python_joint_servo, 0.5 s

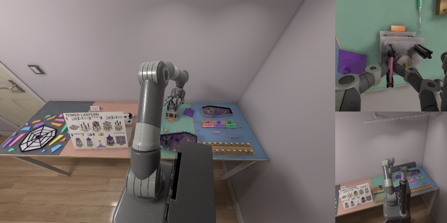R joints 82 45 -20 83 5 66 -127, 33 -636 160, 9 -1 -100, 100 0 9, 9, tips 0 -18 175, 30 101 174, 0 14 178, -30 100 174. Torso joints 814. Base. Head -78 48. Camera -43 79 859, 14 -65 -74, -98 -21 0
arm.servo_j([1.423, 0.779, -0.345, 1.442, 0.079, 1.158, -2.217])
arm.gripper.move(0.009)
arm.move_thumb(0.000, -0.018, 0.175)
arm.move_index(0.030, 0.101, 0.174)
arm.move_middle(0.000, 0.014, 0.178)
arm.move_ring(-0.030, 0.100, 0.174)
torso.move(0.814)
base.move(0.000, 0.000, 0.000)
head.move(-1.360, 0.838)

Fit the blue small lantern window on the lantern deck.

arm.servo_j([1.390, 0.716, -0.369, 1.470, 0.057, 1.197, -2.161])
arm.gripper.move(0.014)
arm.move_thumb(0.000, -0.019, 0.175)
arm.move_index(0.030, 0.125, 0.157)
arm.move_middle(0.000, 0.017, 0.178)
arm.move_ring(-0.030, 0.123, 0.158)
